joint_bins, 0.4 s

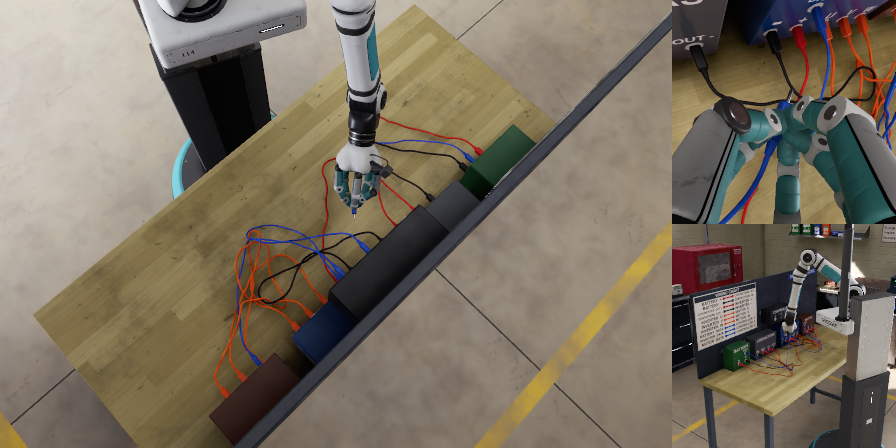R joints -41 49 120 80 -40 91, 524 196 181, 62 -31 -72, -63 -75 -21, 2, tips 0 -7 143, 10 -3 144, 4 5 143, -4 12 146, -11 -8 145. Torso joints 932. Base. Camera 894 -44 1351, -27 15 -95, 37 93 4

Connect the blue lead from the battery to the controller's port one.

144 99 152 59 143 129 0 128 128 128 128 128 128 128 128 128 128 128 128 128 128 128 128 128 128 128
